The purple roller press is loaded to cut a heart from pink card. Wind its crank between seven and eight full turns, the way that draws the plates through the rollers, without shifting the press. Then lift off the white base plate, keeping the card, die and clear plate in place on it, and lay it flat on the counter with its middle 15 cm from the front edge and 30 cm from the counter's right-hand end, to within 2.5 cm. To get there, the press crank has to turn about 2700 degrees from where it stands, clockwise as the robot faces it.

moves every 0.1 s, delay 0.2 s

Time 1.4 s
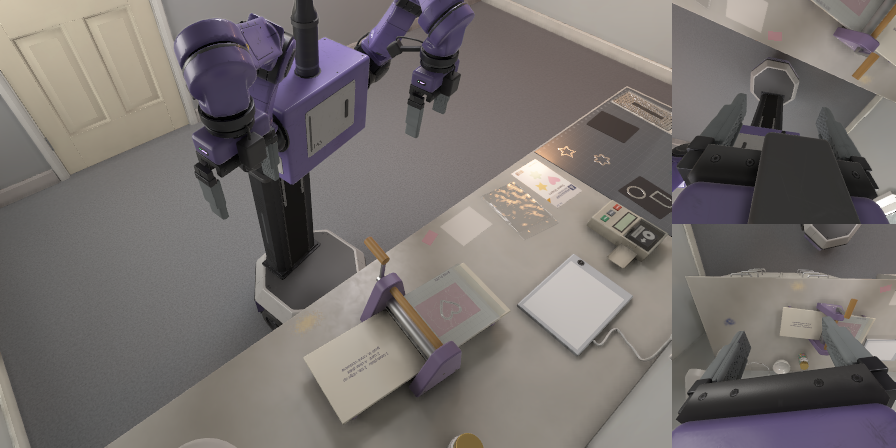C551 R467623362500600500565500576094e470607437 L549644434500600500436500423094e550612515

hold
R500498500 L500497500
R500492500e500492500 L500491500e500492500
R500483500e500483500 L500483500e500483500
R500474501e499476500 L499475500e500476500
R500470501e497474498 L500471501e498475499
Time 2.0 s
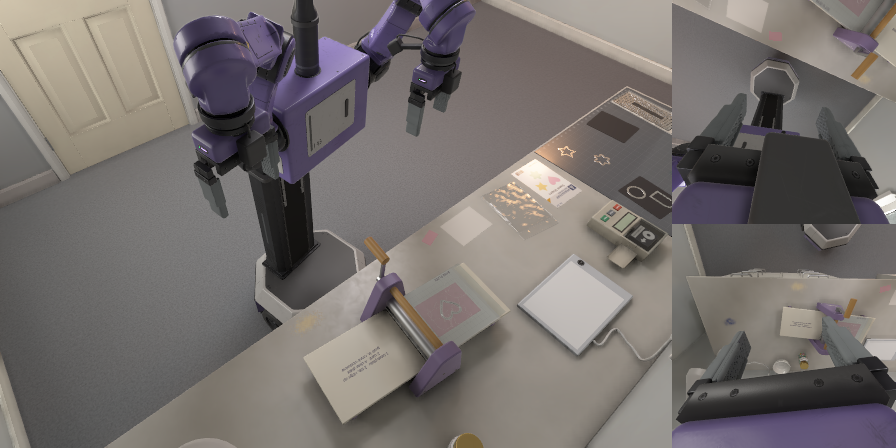C551 R467620362499600500565501576094e469604437 L549641434500600500436500423094e549610515

R500470501e497475498 L500471501e498475499
R499474500e499475499 L500474500e499475500
R500476500e500475500 L500476500e500475500
R500475500e500475500 L500475500e500476500
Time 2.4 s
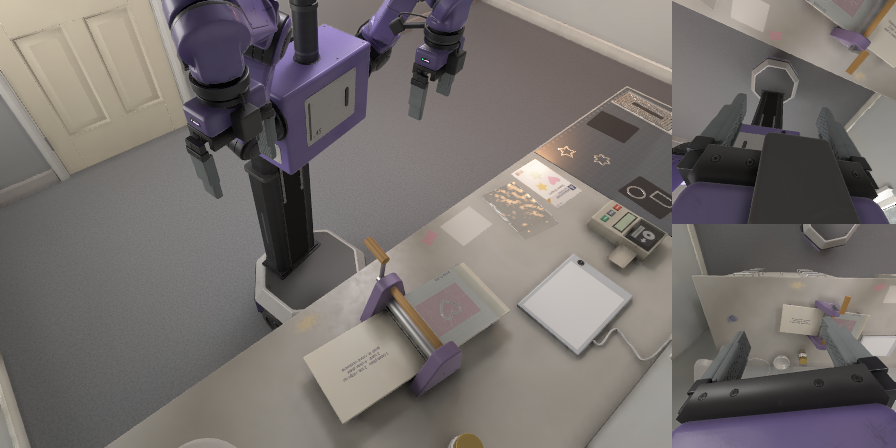C551 R467609363500600500565500576094e469595436 L549631434500600500436500423094e549600515

R501475500e500476500 L500475500e500476500
R500476500e501476500 L500476500e501476500
R500482500e504476503 L500482500e502475502
R500489500e505483503 L500489500e503482502
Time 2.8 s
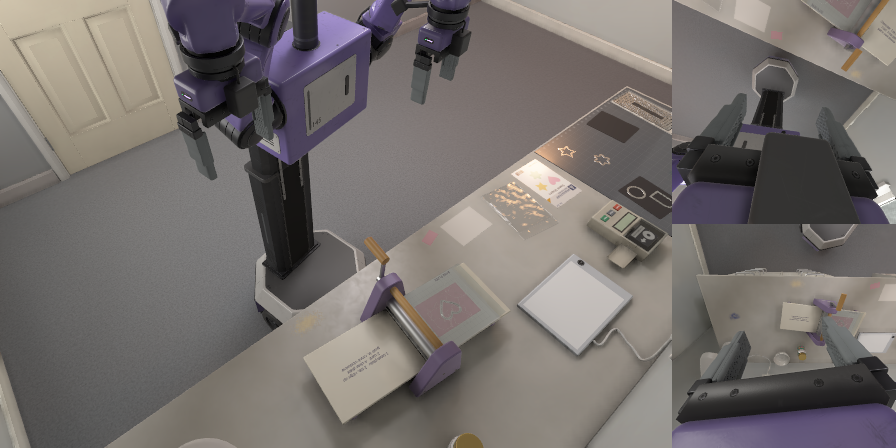C551 R467600362500600500565501576094e469586436 L549622434500600500436500423094e549591515

hold
hold
hold
hold
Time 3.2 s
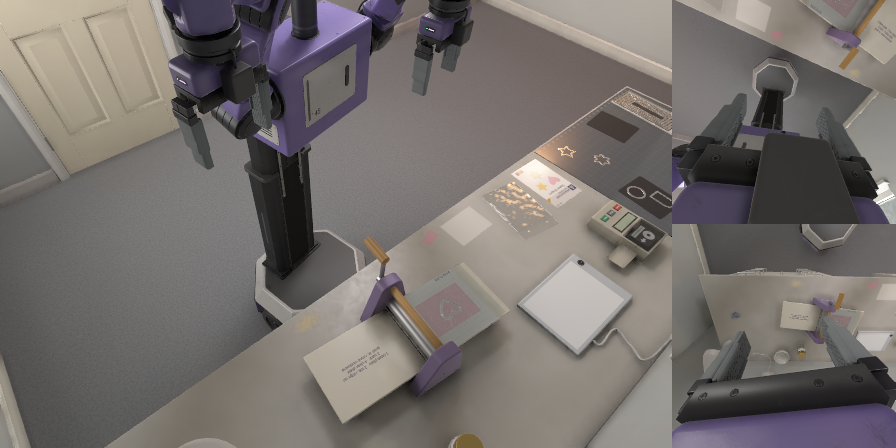C551 R467598362499600500565501576094e470581437 L549620434500600500436500424094e550587515

hold
hold
R500501501
R500506501502499502500
R500514500505499504500e498500497
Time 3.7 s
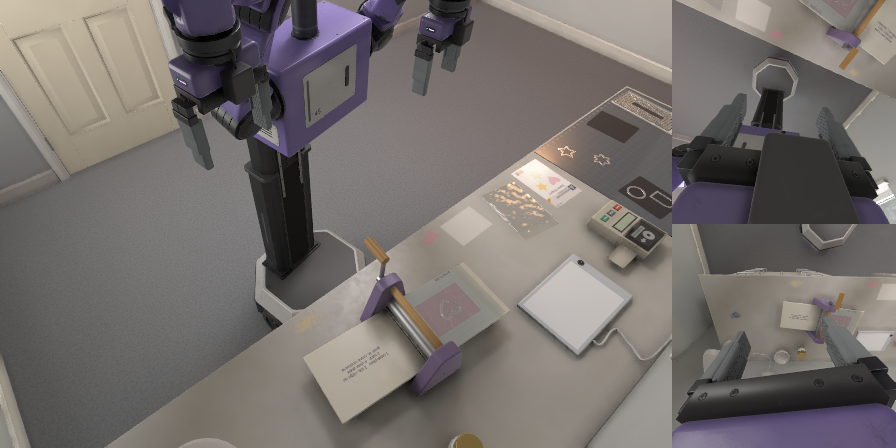C551 R467598362500600500565500576094e470581437 L549619434500600500436500423094e550587515

R500523501509498507500e497500495
R500532502511496509500e496500495
R500539504513494512500e498501494
R501544506515492515500e497501493
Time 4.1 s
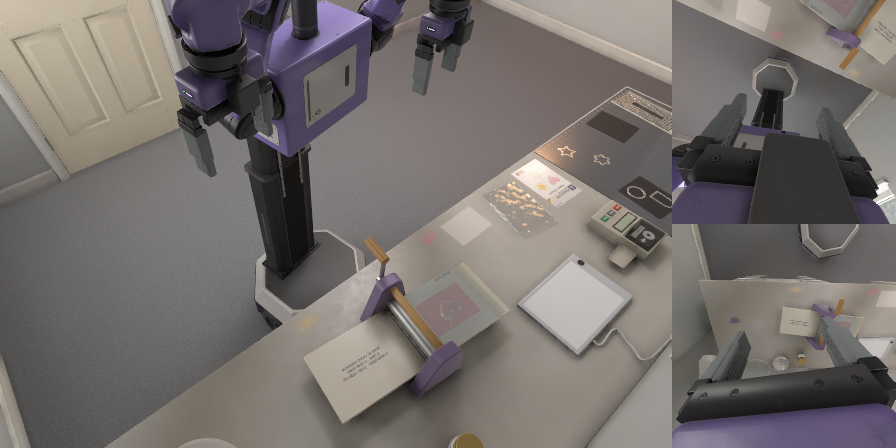C551 R467603363494600507563498577094e469582436 L549619434500600500436500423094e550587515

R502547509516489519500e497501491
R503548511516484522500e496501491
R503551512517478523500e495501489
R499560509520469520500e487502480
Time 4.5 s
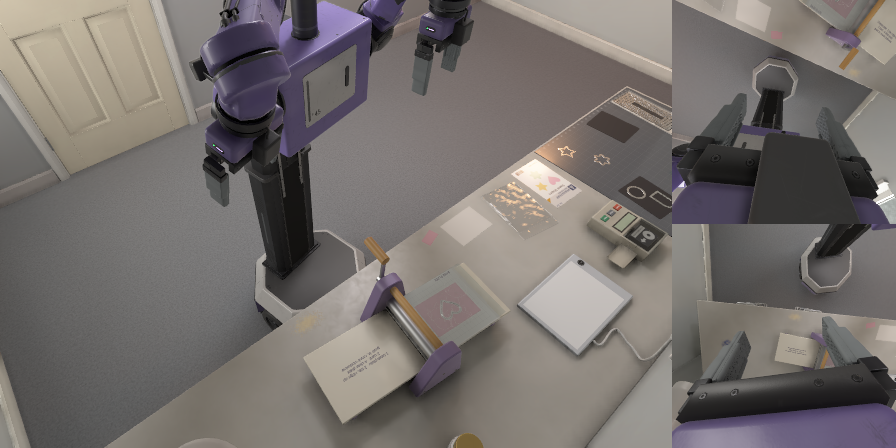C551 R467620365473593524555495583094e468582433 L549619434500600500436500423094e550587515

R495574507527457513500e477504468
R497583507532447505500e467508459
R506584509533439498500e462512456
R520578514529435492500e459516457
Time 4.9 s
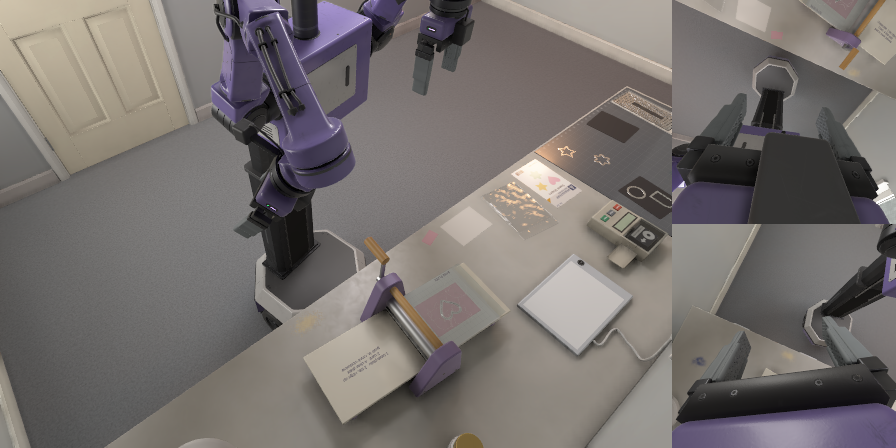C551 R467640368444577530526482595094e464583427 L549619434500600500436500423094e550587515

R534568520524433486500e458520460
R547555527519434481500e458523463
R556540531514436477500e459526467
R561525534509439474500e461527471
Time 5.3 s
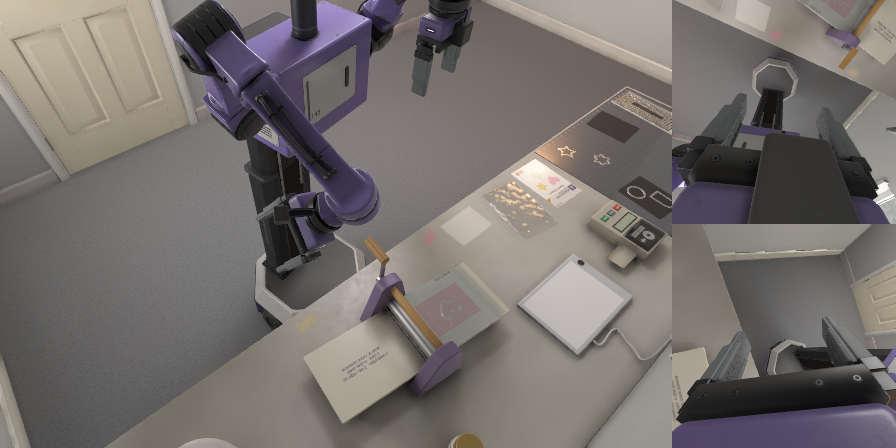C551 R475672373434575503443448564094e447590408 L549619434500600500436500423094e550587515

R562511536505444473500e463528475
R558499537501449473500e466528479
R552490536499456474500e470527483
R544484533497464476500e474524487
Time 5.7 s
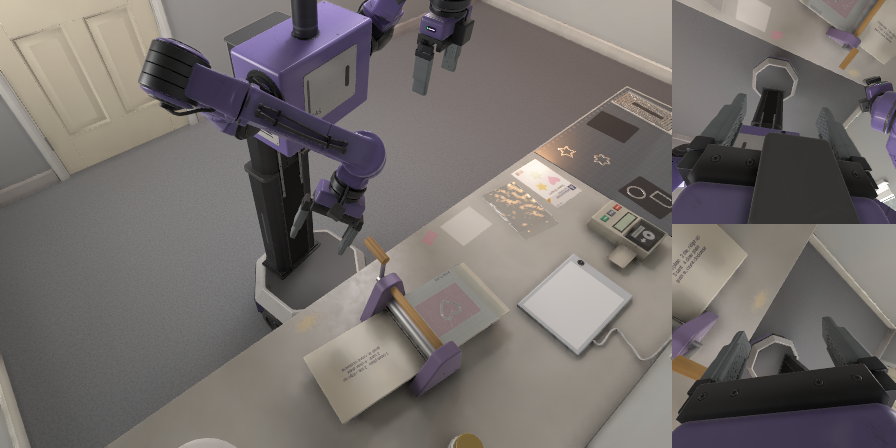C551 R494680384465590475406465505094e436597401 L549619434500600500436500423094e550587515

R534481529497471480500e479521490
R525483522497479484500e484517492
R516487515497486489500e489512495
R508494508498493494500
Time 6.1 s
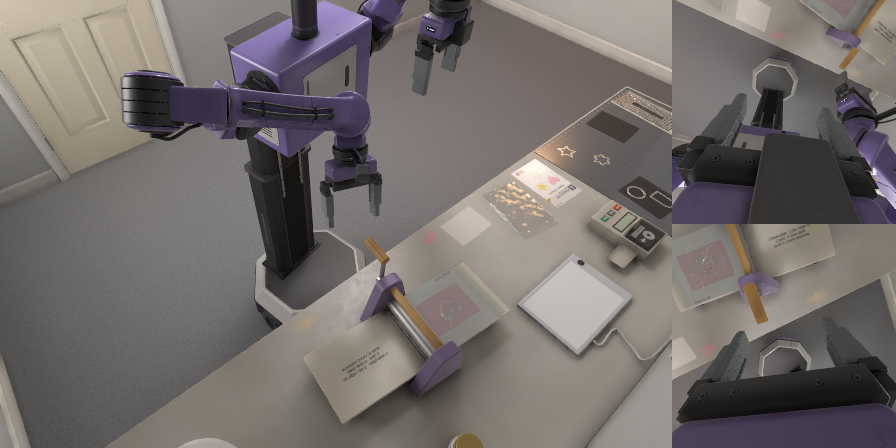C551 R513675397512593464411495455094e426607395 L549619434500600500436500423094e550587515

R503498503
hold
hold
hold
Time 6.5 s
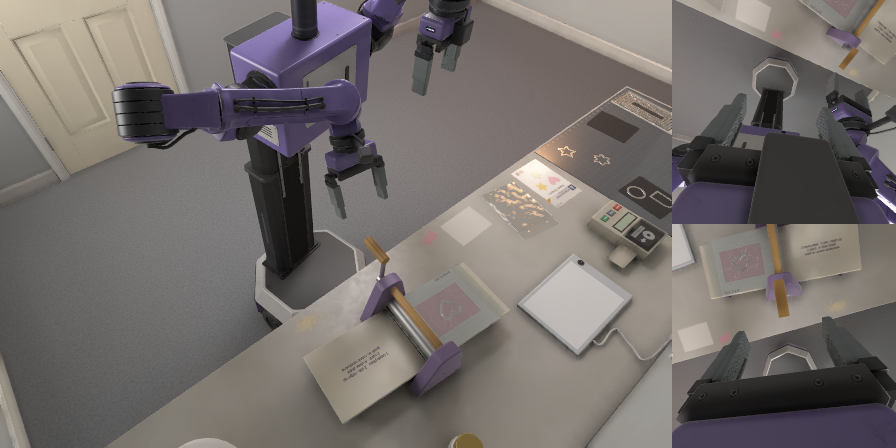C551 R516672400523590464415500447094e424609395 L549619434500600500436500423094e550587515

R500501500501500500460 L503506497499502500460
R500502499500500500460e501506495 L507513493497504499460
R501505498500500500460e502508493 L513526487495508499460
R502508498500500500489e503509493 L519538481492511498460
R502511497e504509494 L525550475490514498460
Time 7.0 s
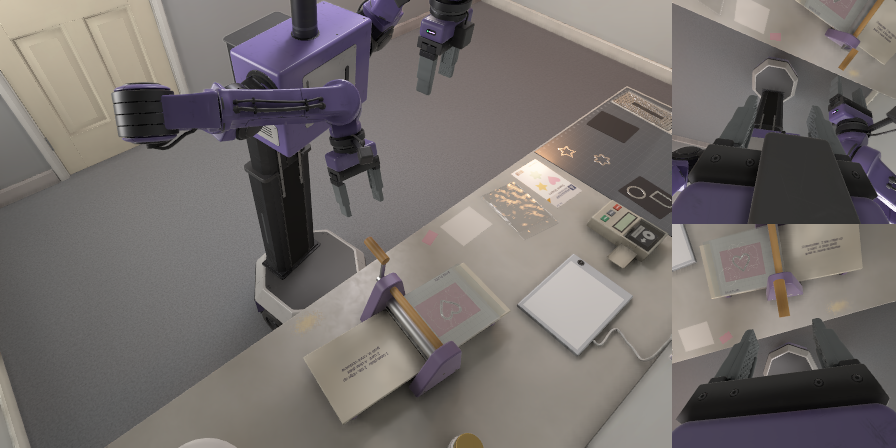C551 R516673400523590464415500447046e425611394 L550622433501600498433499426054e552588515

R503512497e504509493 L528558472489515497483
R503512497e505509493 L528562471489516496500
R503513497e505508493 L527564471489516495500
R502513497e505507495 L526565472489516495500
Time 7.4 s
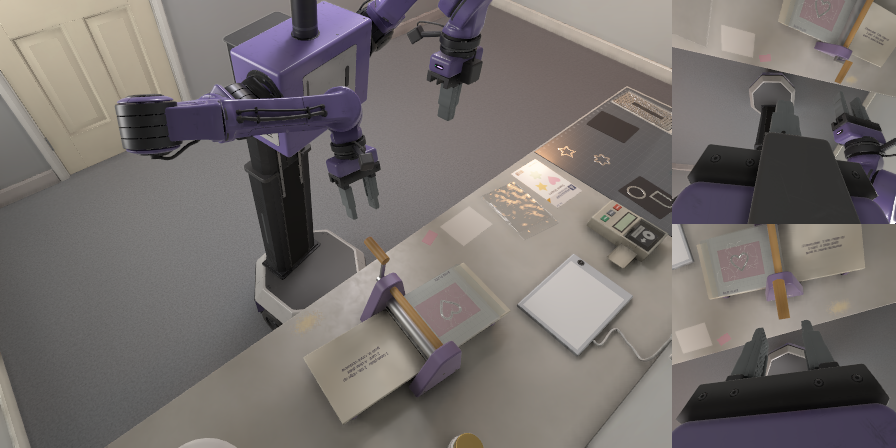C551 R517677398523591464415500447045e426614391 L559641424502599486421493439000e563594514

R502513497 L525566473489515495500
R502512497 L525566475489514494500
R503512497 L525566476490514494500e522532489
R503512497 L524566476490513494500e521535487
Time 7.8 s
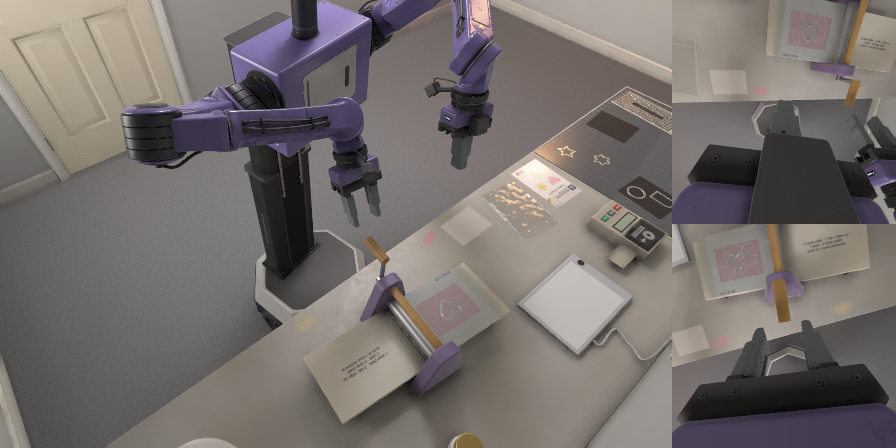C551 R517681397523591464415500447045e428616389 L568664413503596473411491456000e572604511

R502513497 L523568476491513494500e518538486
R503513497 L522567478491511493500e515539485
R502513497 L520566479492511493500
R502511497 L518564482493509494500
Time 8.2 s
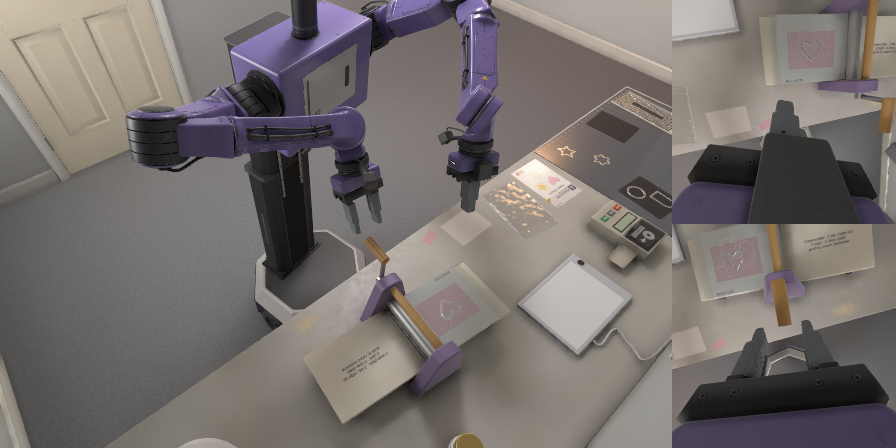C551 R518685396523591464415500447045e429616389 L575686405504593462405493471000e578614507

R502510497 L517562484494508495500
R502510497 L514557488495506496500
R502509496 L511551491496504497500e502535490
R503509496 L506542495497502498500
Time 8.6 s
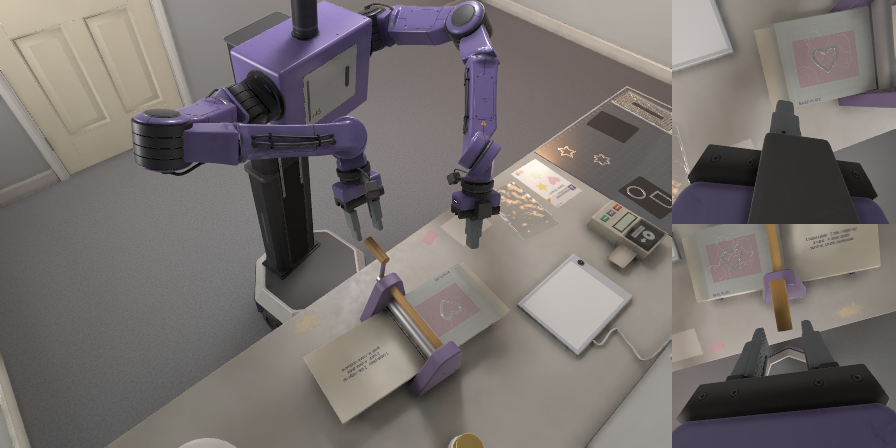C551 R519690395523591464415500447045e431618387 L583712397506588453401498485000e581632500

R503508497 L503534497
R502509497 L501526499
R501509497 L501521500
R502508497 L501517500
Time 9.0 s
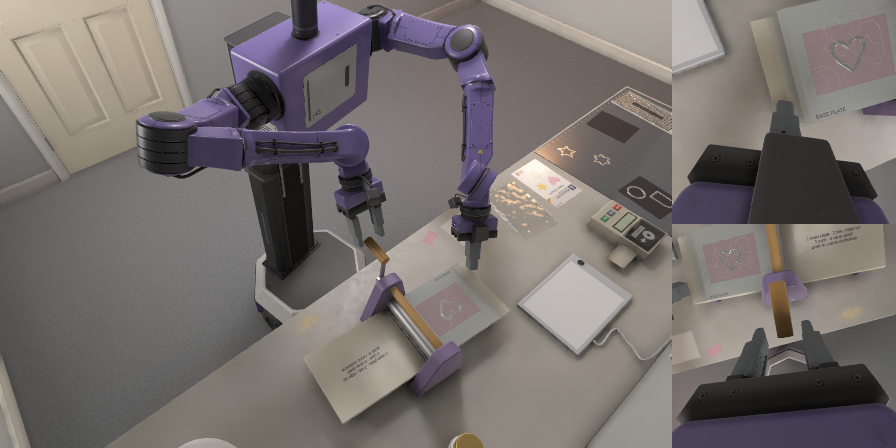C551 R520694393523591464415500447045e433618387 L585727395506587450401500488000e581641497

R502507497 L501518500
R503507496 L501521500
R504506495 L501522500
hold
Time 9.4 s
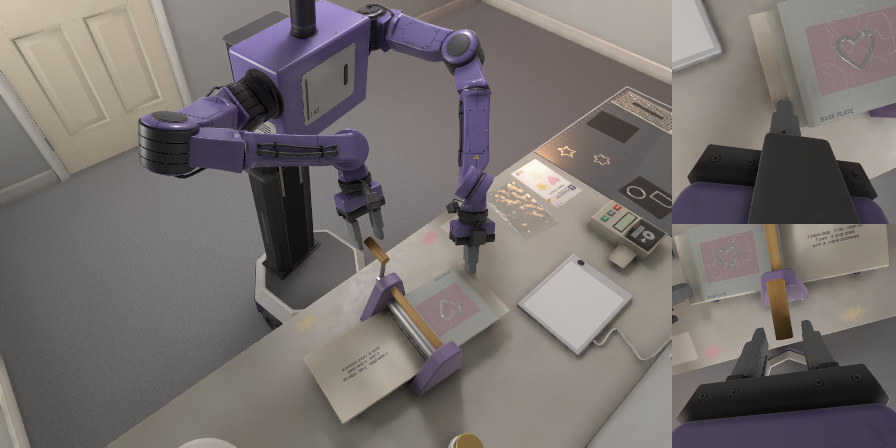C551 R520696393523590464415500447045e434619386 L585728395507585448401500487000e580642496

hold
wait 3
R505502495
R506503494
R507503493
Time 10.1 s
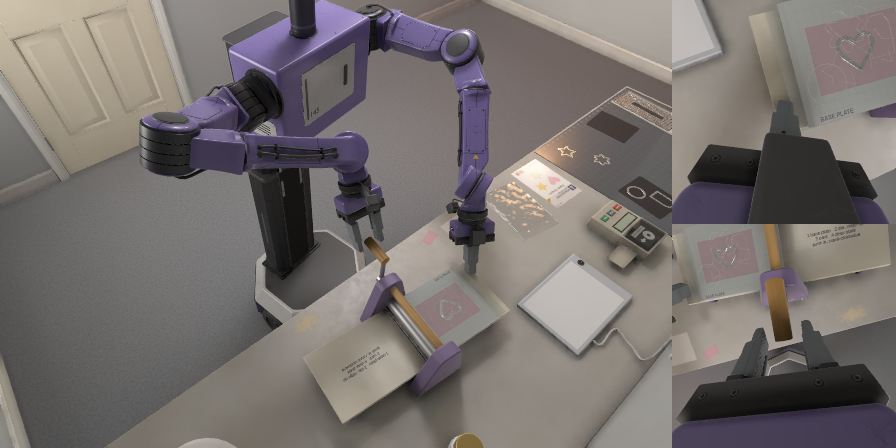C551 R520697393523590464415500447045e434619386 L585728395507585448401500487000e580642496

R507503494
hold
hold
hold
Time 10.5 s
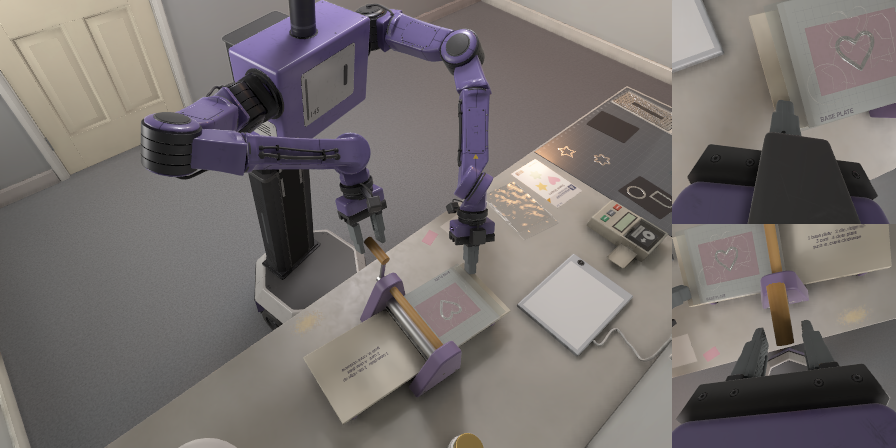C551 R521697392523590464415500447045e435619386 L585728395507585448401500487000e580642496

R503503497500500501471
hold
hold
hold
hold
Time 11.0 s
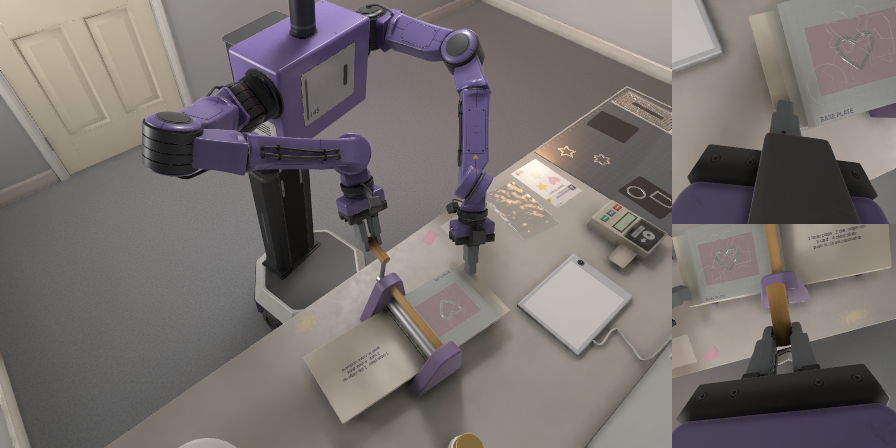C551 R521697392523590464415500447022e435619386 L585728395507585448401500487000e580642496

R503502496501500500491
hold
hold
R501503495
R487508485
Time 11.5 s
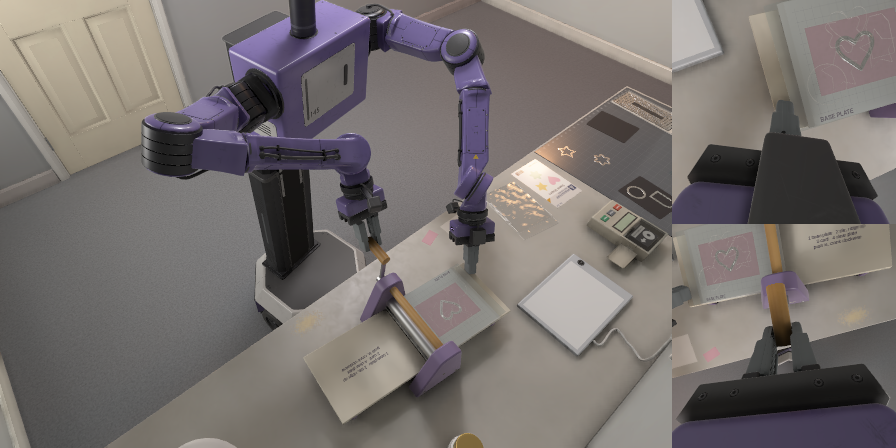C551 R521697392523590464415500447022e435619386 L585728395507585448401500487000e580642496

R471516475
R461531469
R462545470 L501523500
R473556478
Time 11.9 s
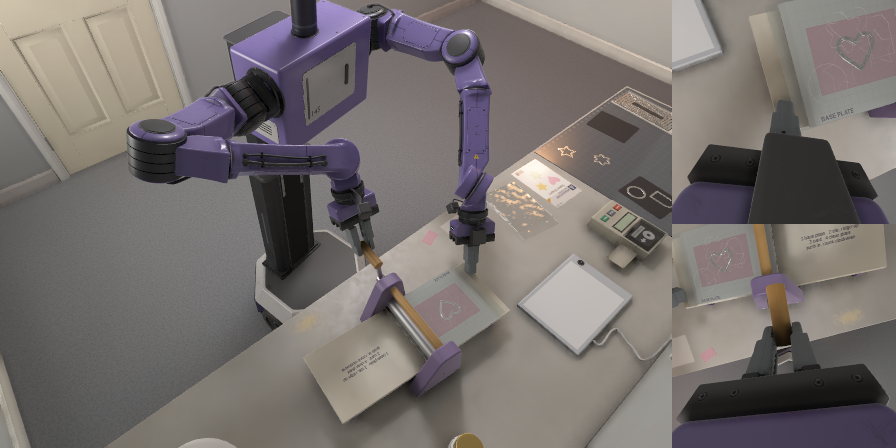C551 R513700387525590464415503447022e421628386 L585728395507585448401500487000e580642496

R485562485
R498564493500500503500
R510564501
R523559509
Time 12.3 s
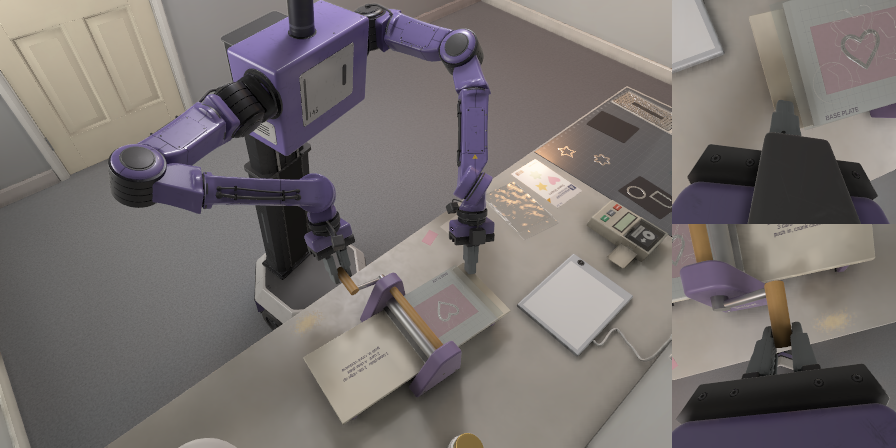C551 R504720381525590463415502447022e416638386 L585728395508585448401501487000e580642496

R534552517 L500523500
R544540523
R550528527
R553512530
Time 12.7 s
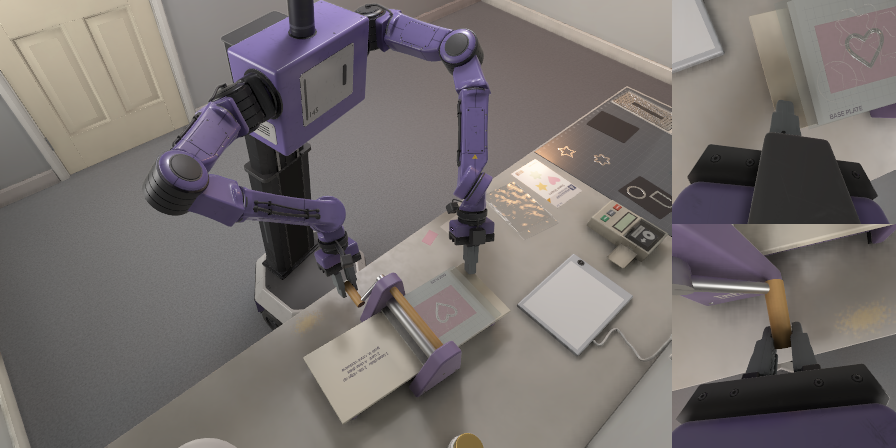C551 R513738387524590463415501447022e440637379 L585728395507585448401501487000e580641496

R552497529 L501523500
R549482527
R544468524
R535456518
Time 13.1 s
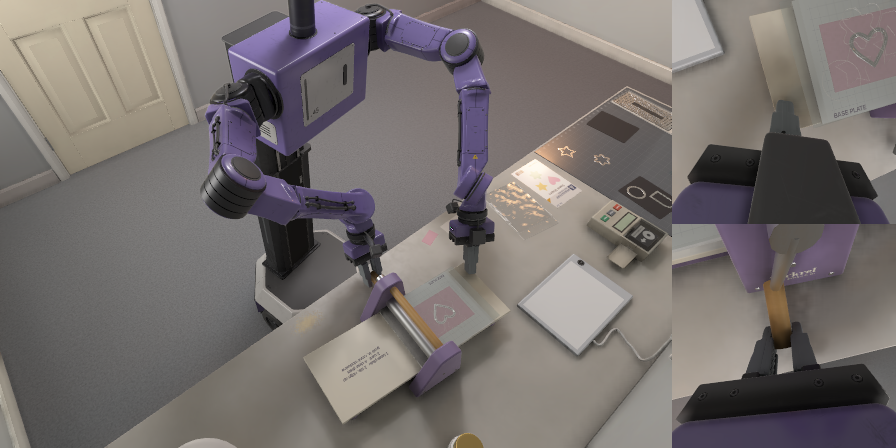C551 R529738397524590464415501447022e462637381 L585728395507585448401501487000e580642496

R524447511
R510442502
R498439494
R485442485
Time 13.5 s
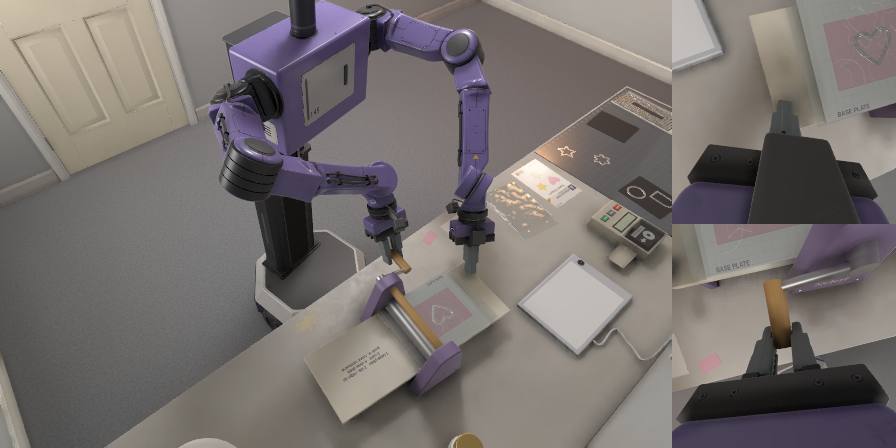C551 R538720403523591465415501447022e464628383 L585728395507585448401500487000e580642496

R474450477
R464463471
R457478466
R453497463
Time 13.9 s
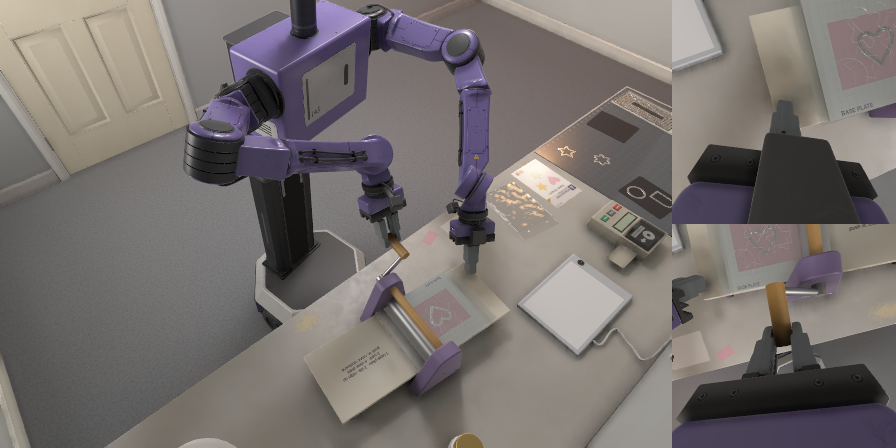C551 R530700398525591465415503447022e445621384 L585728395506585448401500487000e580642496

R452516463
R456535465 L501523500
R463547469
R474556477
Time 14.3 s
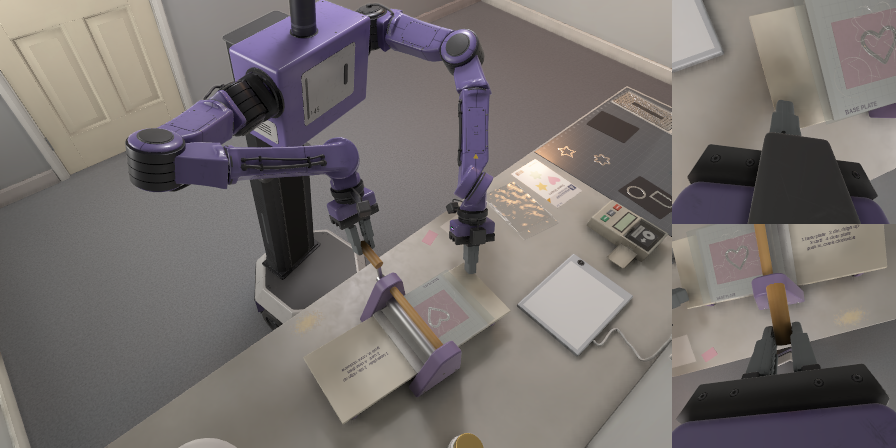C551 R513700387525590464415503447022e421632385 L585728395507585448401500487000e580642496

R484563484
R497566492 L500523499
R510566500 L501523500
R524560509
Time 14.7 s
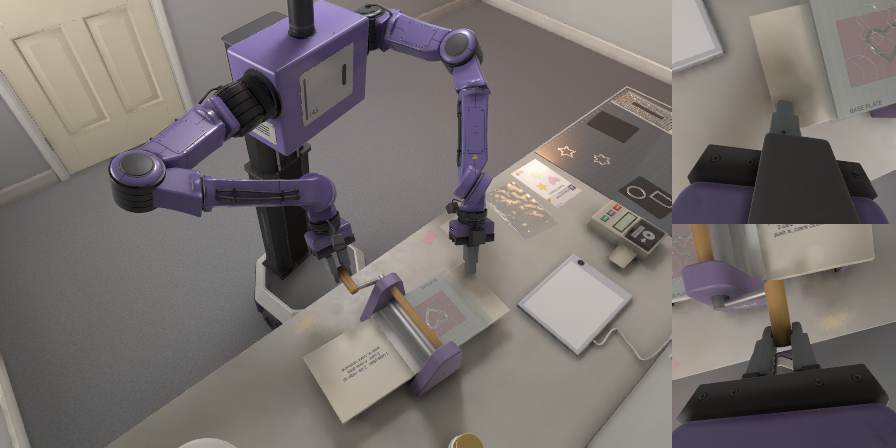C551 R504719381525590463415501447022e415642386 L585728395508585448401501487000e580642496

R535552516
R545540523
R552528527
R554512530 L500523500
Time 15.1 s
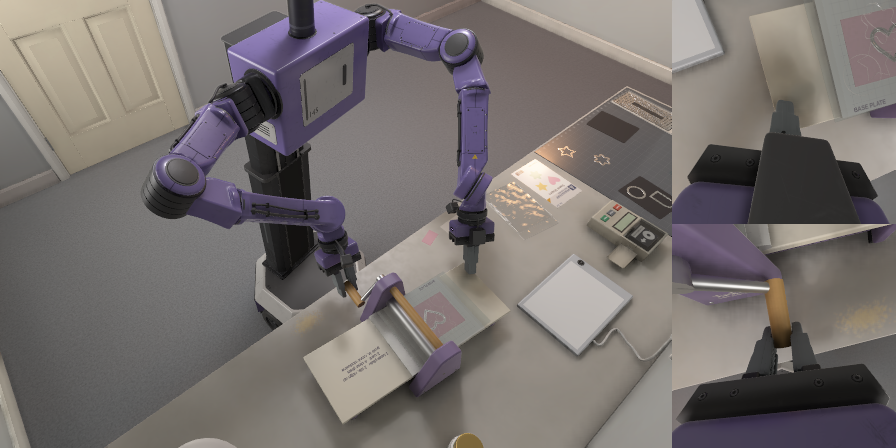C551 R513738387524590463415501447022e439639379 L585728395507585448401501487000e580642496

R554497530
R550482527 L501523500
R545469524
R535457518
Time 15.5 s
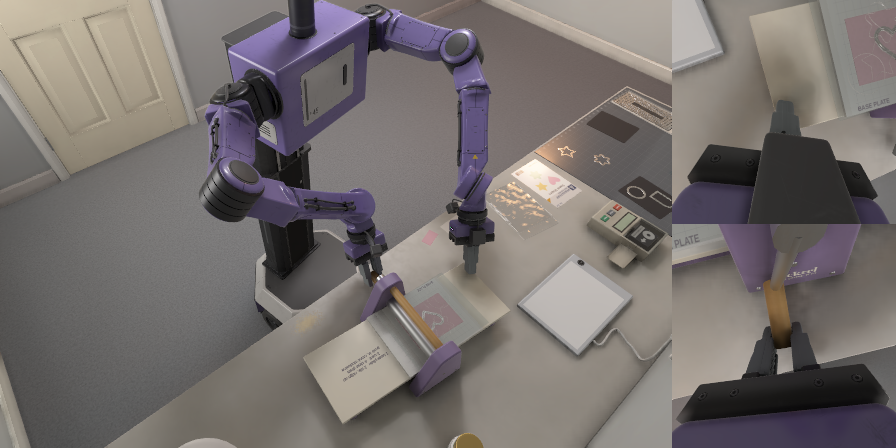C551 R530737398524590464415502447022e461638380 L585728395507585448401501487000e580641496

R525448511
R512443503
R500440495
R487443486
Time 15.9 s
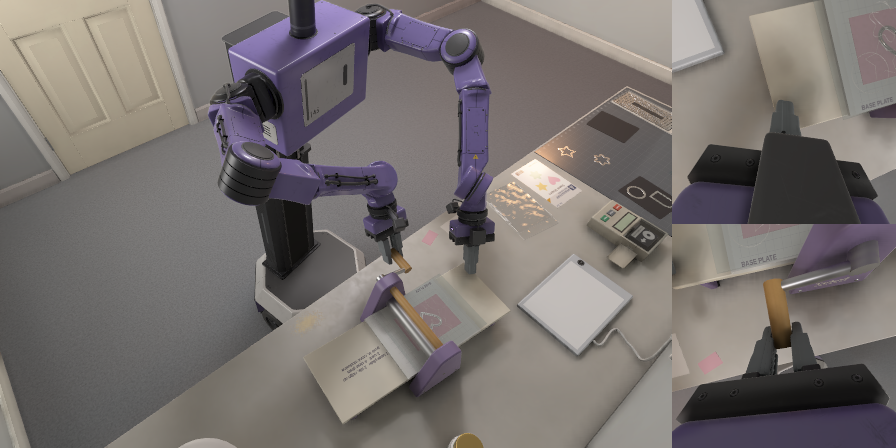C551 R538720403523590464415501447022e464630383 L585728395507585448401500487000e580641496

R476449479
R467461472
R460475467
R456493465
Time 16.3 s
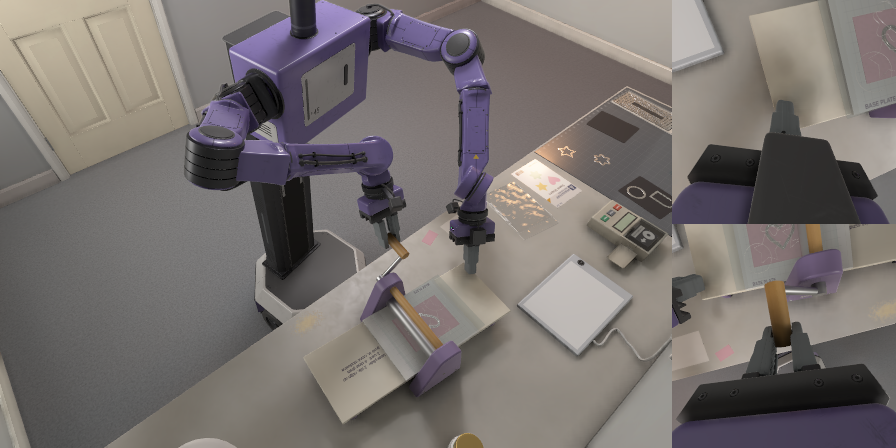C551 R530701398524591465415502447022e446623383 L585728395507585448401500487000e580642496

R454512464
R456532465
R462547469
R472557476
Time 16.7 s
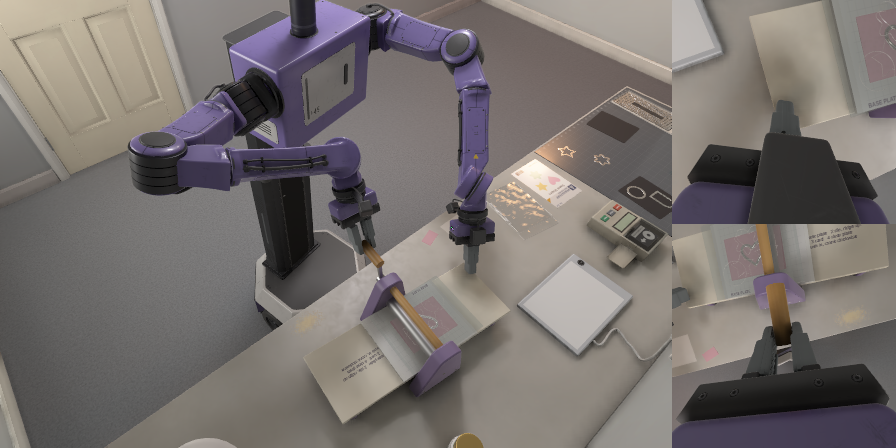C551 R514700388525590464415503447022e421633385 L585728395507585448401500487000e580642496

R483564483
R497566492
R509566500 L500523499
R524561509 L501523500
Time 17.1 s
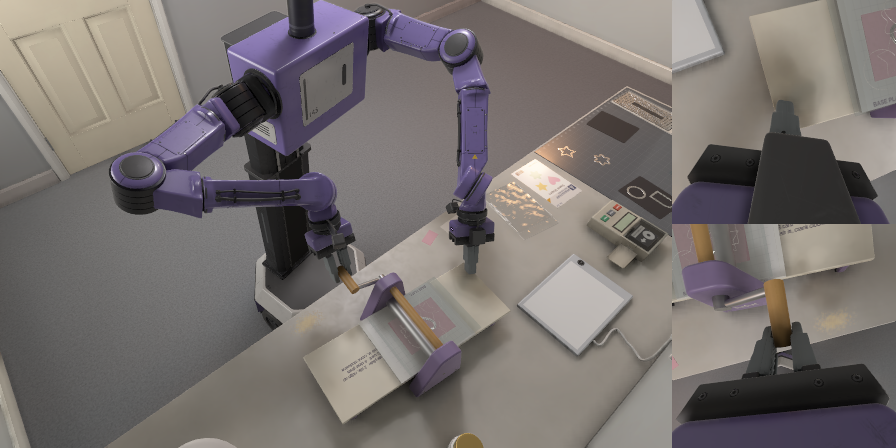C551 R504719382524590463415501447022e415643386 L585728395508585448401501487000e580642496

R536554517
R548542524
R555529529
R559513533
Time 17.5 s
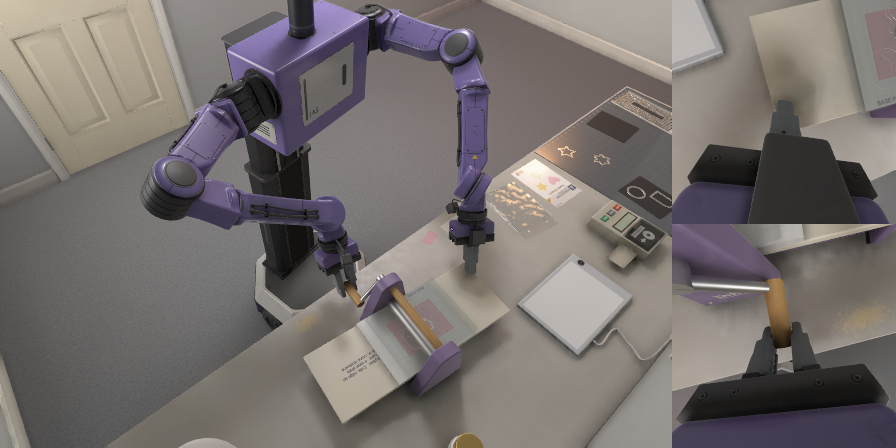C551 R512738387523590463415501448022e438640379 L585728395508585448401501487000e580641496

R559498533
R555482531 L500523500
R549469527
R539456521
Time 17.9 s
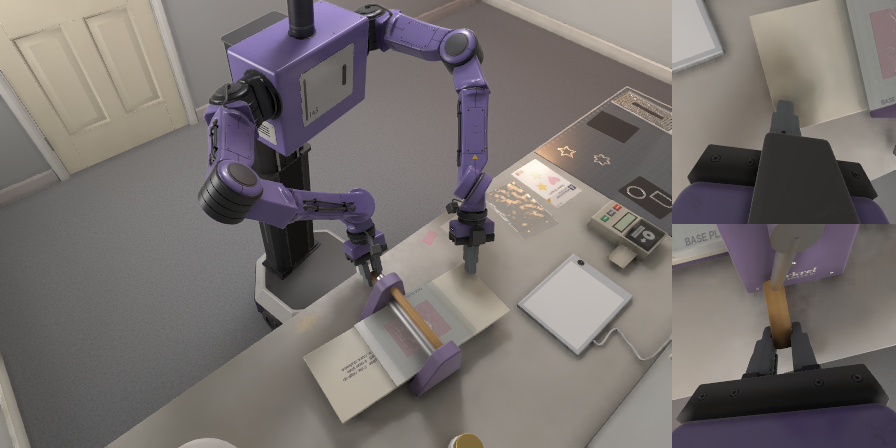C551 R530738398524590463415501448022e461640380 L585728395508585448401501487000e580641496

R529447514
R515441505
R503437496 L501523500
R489439487
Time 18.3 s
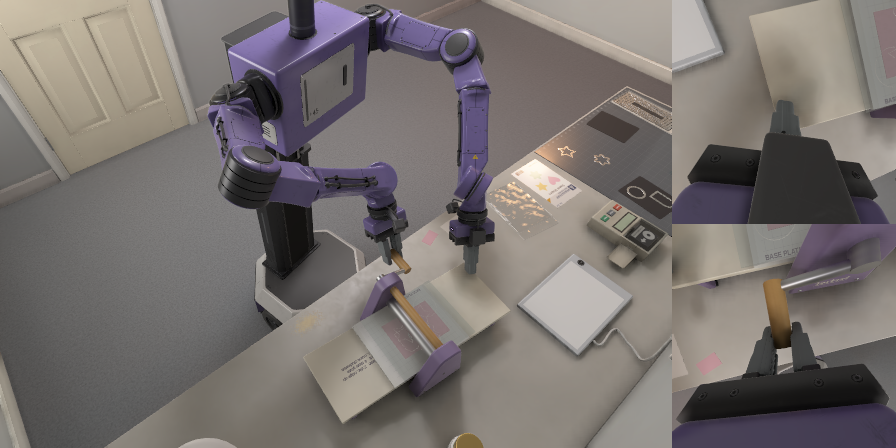C551 R538721403523591464415501447022e464631382 L585728395507585448401501487000e580641496

R477445479
R465458471
R460472468
R469487474
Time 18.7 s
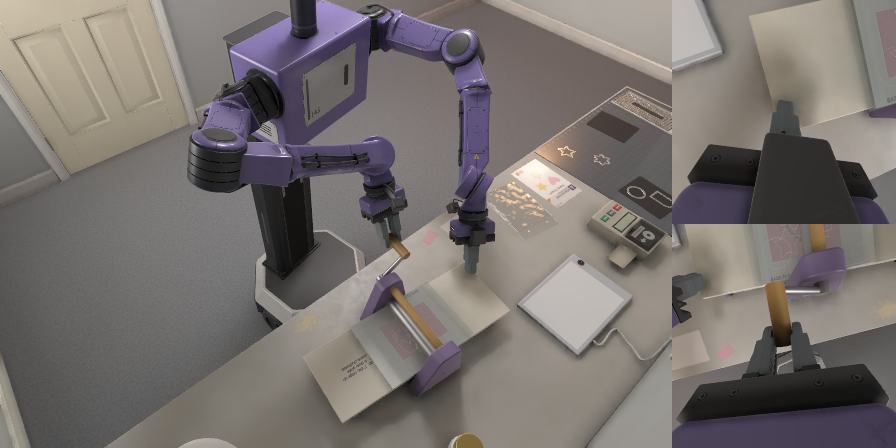C551 R531701398524591466415502447022e446624382 L585728395506585448401500487000e580642496

hold
hold
hold
R498507493
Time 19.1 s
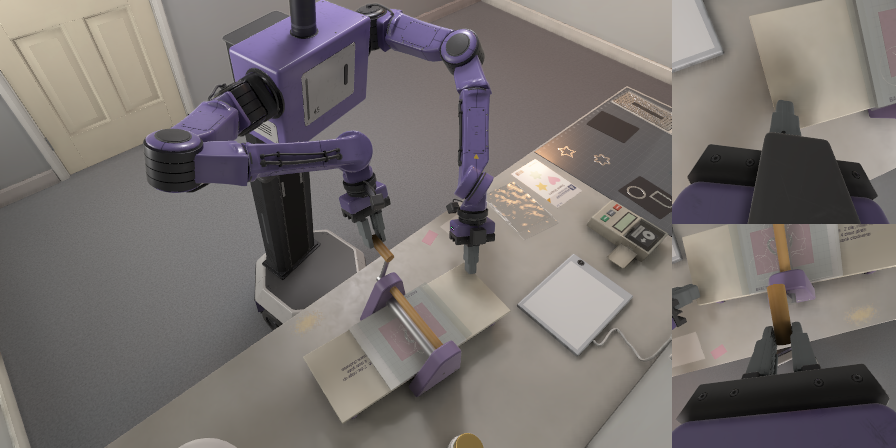C551 R523696394525590465415503447022e434626383 L585728395507585448401500487000e580642496

R496508491
R483513482
R467521472
R457536466
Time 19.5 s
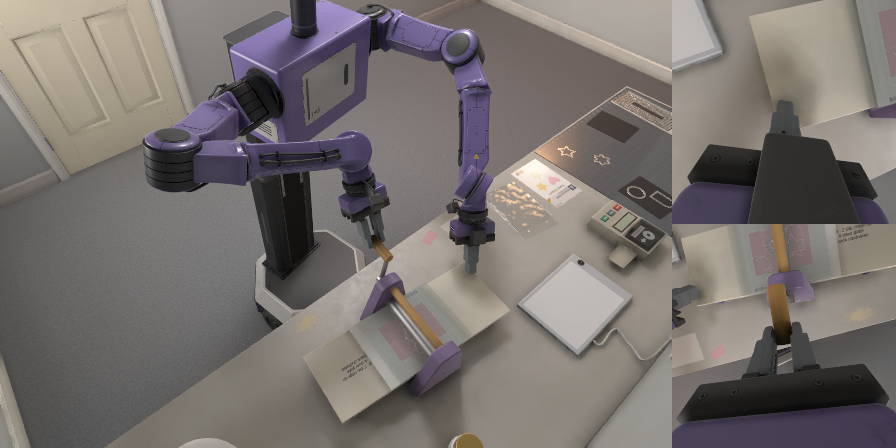C551 R522696393525590465415503447022e432627383 L585728395506585447401500487000e580642496

R457552466 L500523500
R467562472
R480568480
R495570490
